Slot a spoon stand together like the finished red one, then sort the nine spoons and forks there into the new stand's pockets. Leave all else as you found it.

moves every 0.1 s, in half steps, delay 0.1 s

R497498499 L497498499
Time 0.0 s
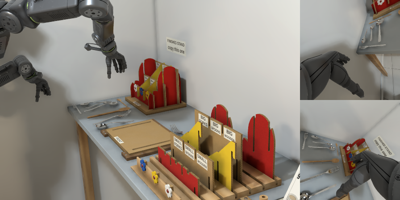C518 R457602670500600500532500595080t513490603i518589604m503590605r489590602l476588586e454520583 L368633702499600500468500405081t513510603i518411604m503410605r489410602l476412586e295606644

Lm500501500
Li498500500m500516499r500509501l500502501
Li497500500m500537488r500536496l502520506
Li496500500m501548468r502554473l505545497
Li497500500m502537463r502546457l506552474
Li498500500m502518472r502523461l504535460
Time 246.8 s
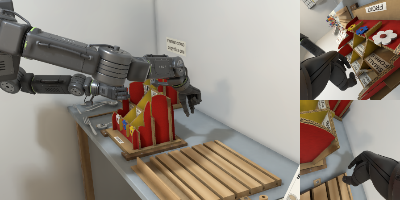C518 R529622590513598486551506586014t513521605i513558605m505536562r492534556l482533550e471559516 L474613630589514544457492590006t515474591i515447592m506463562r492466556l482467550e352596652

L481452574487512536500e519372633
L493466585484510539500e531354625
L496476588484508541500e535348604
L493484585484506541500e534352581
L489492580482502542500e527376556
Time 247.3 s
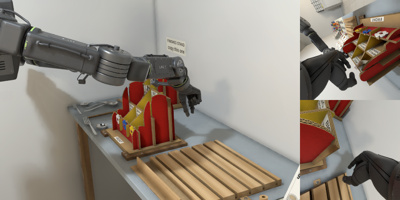C518 R530622590513598485551506586014t513521605i513558605m505536562r492534556l482533550e471559516 L467603643585540535466491593006t515474591i515447592m506463563r492466556l482467550e354571676

L486498572482500542500e525404536
L484506558482498542500
L482514546482498542500
L478524535482496542500
L477534527482494542500
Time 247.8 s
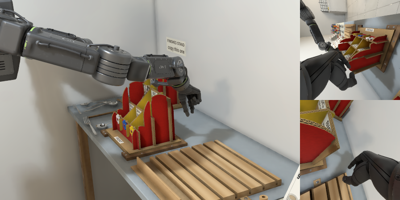C518 R529622590513598486551506586014t513521605i513558605m505536562r492534556l482533550e471559516 L463604658568568527469493595006t515474591i515447592m506463563r492466556l482467550e358551685

L477544518480492541500
L477552512480490541500
L477560506480488541500
L477568501481488538500
L477576495481486538500
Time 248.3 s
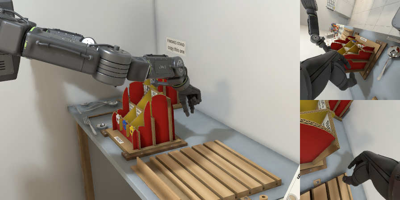C518 R529622590513598486551506586014t513521605i513558605m505536562r492534556l482533550e471559516 L458615662542589518465497594006t515474591i515447592m506463563r492466556l482467550e363553684

L478584491480484536500
L476592485482484534500e538536481
L477596480485484530500e537538479
L480588477490490520500e531538479
L484572478494494513500
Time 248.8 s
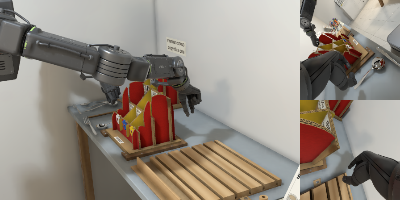C518 R529622590513598486551506586014t513521605i513558605m505536562r492534556l482533550e471558516 L452635660515599507455500589006t515474591i515447592m506463563r492466556l482467550e370561681

L490544482
hold
hold
hold
hold
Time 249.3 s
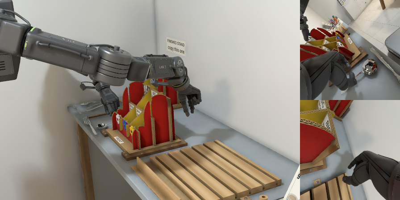C518 R529622590513598486551506586014t513521605i513558605m505536562r492534556l482533550e471559516 L450645657509599505452500588006t515474591i515447592m506463563r492466556l482467550e372565678

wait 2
L500514500
L500528500
L500538500
L500538500
L497536499
L497530499
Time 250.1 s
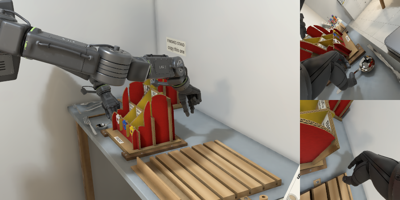C518 R529622590513598486551506586014t513521605i513558605m505536562r492534556l482533550e471559516 L450651657509600504452501588006t515474591i515447592m506463563r492466556l482467550e374569676

L497520499
hold
hold
Lt500498500i500503500
Lt499495500i500505500
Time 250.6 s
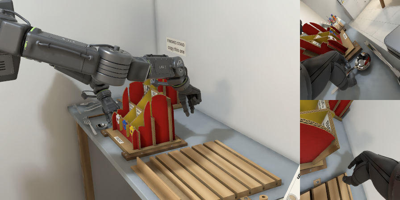C518 R529622590513598486551506586014t513521605i513558605m505536562r492534556l482533550e471559516 L450655657509599504452500588006t515474591i515447592m506463563r492466556l482467550e375571674

Li500505500
Li501505500
Lt500497500i501505500
Li501505499
Lt501500499i500502499
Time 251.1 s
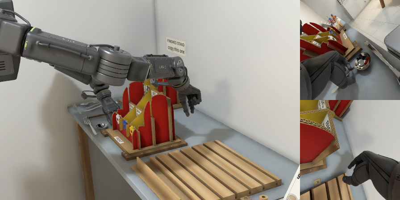C518 R529622590513598486551506586014t513521605i513558605m505536562r492534556l482533550e471559516 L450655657509599504452500588000t514469591i516454592m506463563r492466556l482467550e375571674

Lt501497497i500503497m500500499r500500499l500500499
Lt501494496i501506496m500500497r500500497l500500498
Lt501493496i501506496
Lt501493497i501507497m500500497l501500498
Lt501493497m500500497r500500498l501499498
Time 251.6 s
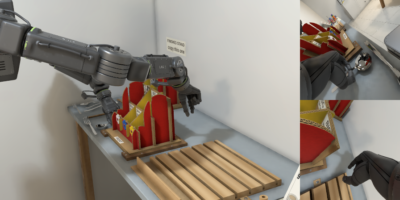C518 R529622590513598486551506586014t513521605i513558605m505536562r492534556l482533550e471559516 L450655657509599504452500588000t515468590i516455591m506463560r492466553l482467548e375571674

Lt501496498i501504498r500500498
Lt500497499i500503499m500500497r500500498l500500498
Lr500499498l500500499
hold
L497498499
L499486498
L499470498
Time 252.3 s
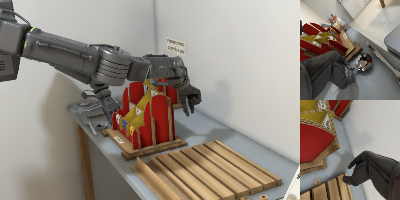C518 R529622590513598486551506586014t513521605i513558605m505536562r492534556l482533550e471559516 L450655657509599504452500588000t514468590i516456591m506463556r492465550l482467545e375571674

L499460498
L497460499t501496498i501504498m499500501
L497472499
L499484498
hold
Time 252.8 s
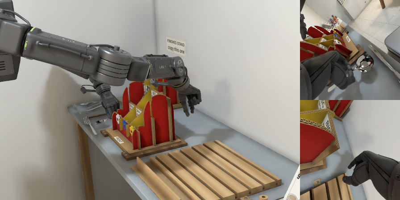C518 R529622590513598486551506586014t513521605i513558605m505536562r492534556l482533550e471559516 L450648657509599505452500588000t514468590i516456591m505463556r492465550l482467545e373568677

hold
hold
hold
hold
L499490503495492504500
L498480507491482510500
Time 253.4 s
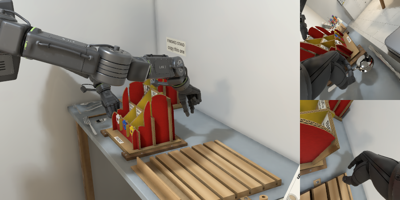C518 R529622590513598486551506586014t513521605i513558605m505536562r492534556l482533550e471559516 L450647657509599504452500588000t514468590i516456591m505463557r492465550l482467545e373567677

L500470513484472514500
L499464515480468517500e501482508
L499462515477466518500e501482508
L499462515477464518500
L499462517477464518500
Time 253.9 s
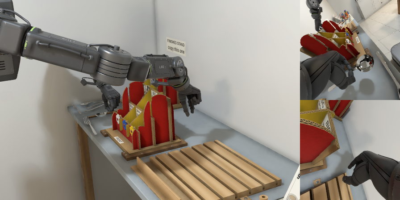C518 R529622590513598486551506586014t513521605i513558605m505536562r492534556l482533550e471559516 L450641660498600491434505575000t514468590i516456591m505463557r492465550l482467545e372564679

L499462517477464520500
L499462517477464520500
L498464518477464520500
L497464516477464518500
L497462511476464517500
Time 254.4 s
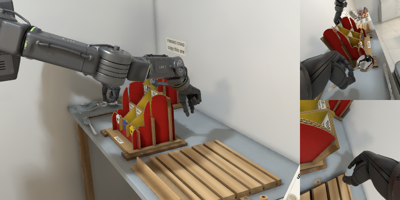C518 R529622590513598486551506586014t513521605i513558605m505536562r492534556l482533550e471559516 L450633663489596474416505555000t514468590i516456591m505463557r492465550l482467545e370561680

L498460507477464514500
L496458501476464510500
L496456495473462507500
L496454487472462503500
L497452484471462501500
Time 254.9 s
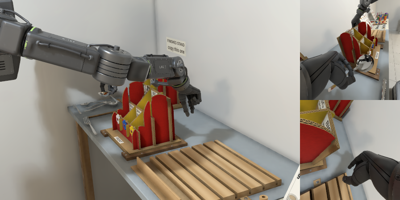C518 R529622590513598486551506586014t513521605i513558605m505536562r492534556l482533550e471559516 L449624664491587451403504525000t514468590i516456591m505463557r492465550l482467545e365558682

L496454480472464499500e463480508
L496454480472464499500
L496454480472462499500
L496454480472462499500
L496454480472462499500
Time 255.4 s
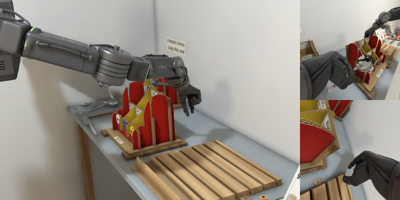C518 R529622590513598486551506586014t513521605i513558605m505536562r492534556l482533550e471559516 L449613660508574434400507495000t514468590i516456591m505463557r492465550l482467545e356554684

L495454479472462499500
L496454476472462499500
L500458468472462497500
L506462460473462494500
L513466449476462491500
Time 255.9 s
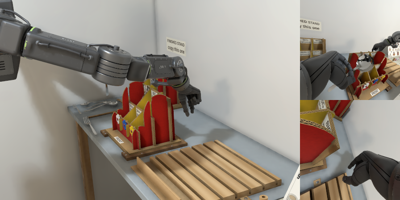C518 R529622590513598486551506586014t513521605i513558605m505536562r492534556l482533550e471559516 L450603654531559425406504465000t514468590i516456591m505463557r492465550l482467545e347549684

L519470439479462488500
L525474430479460488500
L528474427481460487500
L535476421483458487500
L545478413486458490500
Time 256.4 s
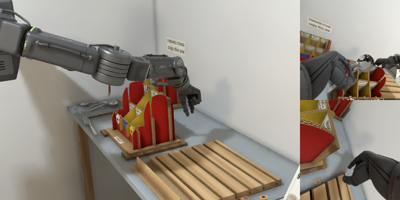C518 R529622590513598486551506586014t513521605i513558605m505536562r492534556l482533550e471559516 L456596641557543430422504438000t514468590i516456591m505463557r492465550l482467545e347553684

L560484404489458493500
L572488395494458496500
L578492392499460498500
L578494394500462500500
L565494411501468502500
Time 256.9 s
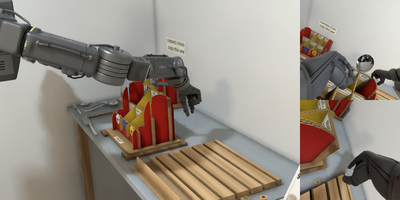C518 R529622590513598486551506586014t513521605i513558605m505536562r492534556l482533550e471559516 L470593622577535447443503418000t514468590i516456591m505463557r492465550l482467545e368572675

L549494431500474500500e581562414
L526494459e544538443
hold
L501498497500498500500
hold
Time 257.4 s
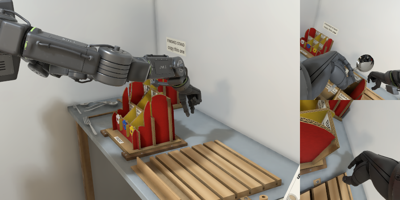C518 R529622589513598486551506586014t513521605i513558605m505536562r492534556l482533550e471559516 L481592609585536461457502410000t514468590i516456591m505463557r492465550l482467545e384584660

hold
hold
hold
L504498507499492496500e499514484
L513498515496484493500e495530468
L520500521495478491500e495540453
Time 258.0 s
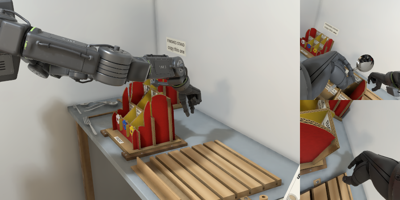C518 R529622590513598486551506586014t513521605i513558605m505536562r492534556l482533550e471559516 L482592610586535463460502409000t514468590i516456591m505463557r492465550l482467545e384585659

L522500522495476491500e497542446
L522500522495474491500e498540444
L523500524492472490500e501538441
L523500524492472490500e502534438
L523500524492474490500e504532435
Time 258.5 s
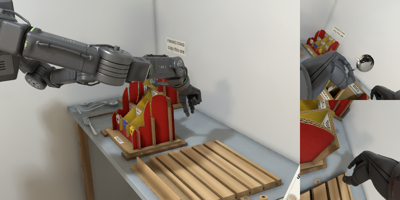C518 R529622589513598486551506586014t513521605i513558605m505536562r492534556l482533550e471559516 L487592615593528477476500403000t514468590i516456591m505463557r492465550l482467545e383594648

L520502523492474490500e505528433
L517510524492476490500e504526437
L503534522496482493500e489524449
L488560521499488496500e470526460
L477576520499494498500e460520475
